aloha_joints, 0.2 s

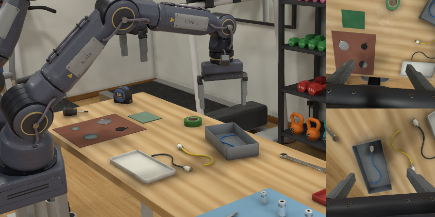R joints 3 43 -8 58 -15 77 112, 594 -330 153, 0 0 -100, -89 46 0, 110. L joints -37 41 0 64 -16 88 39, 481 -33 269, 0 0 -100, 0 -100 0, 110. Torso joints 470. Camera -348 -1503 623, 51 81 -30, 83 -55 -6
[-0.643, 0.712, -0.002, 1.118, -0.278, 1.529, 0.683, 1.00, 0.056, 0.746, -0.136, 1.013, -0.261, 1.336, 1.948, 1.00, 0.470]

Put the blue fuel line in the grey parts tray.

done
